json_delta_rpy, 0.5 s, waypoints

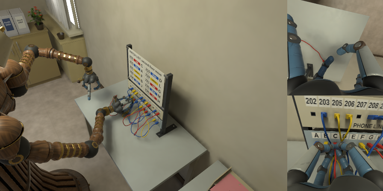R 826 273 884, 99 15 -1, 10 -73 -67, 2, tips 0 -11 177, 11 0 178, 0 11 178, -11 0 178. L 554 507 929, 0 -1 -100, -91 41 -1, 21, tips 0 21 163, 144 0 160, 0 -20 163, -146 0 157. Base. Camera 375 -920 2049, 33 68 -65, 91 -42 2

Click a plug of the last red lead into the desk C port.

{"right": {"position": {"x": 6.3, "y": -0.7, "z": 0.0}, "rotation": {"roll": 0.6, "pitch": 0.1, "yaw": 0.2}, "grip": 0.00, "thumb": {"thumb_x": 0.0, "thumb_y": 12.7, "thumb_z": -7.9}, "index": {"index_x": -20.0, "index_y": -0.3, "index_z": -12.9}, "middle": {"middle_x": 0.1, "middle_y": -19.3, "middle_z": -13.0}, "ring": {"ring_x": 21.0, "ring_y": -0.3, "ring_z": -14.0}}, "left": {"position": {"x": 1.8, "y": -0.8, "z": -2.0}, "rotation": {"roll": 0.0, "pitch": 0.1, "yaw": 0.0}, "thumb": {"thumb_x": 0.0, "thumb_y": 0.0, "thumb_z": -0.1}, "index": {"index_x": 2.5, "index_y": 0.0, "index_z": -2.5}, "middle": {"middle_x": -0.9, "middle_y": 0.3, "middle_z": -0.8}, "ring": {"ring_x": -0.3, "ring_y": 0.0, "ring_z": 0.1}}, "base": {"forward": 0.1, "left": 0.1, "turn_left": 0.0}}
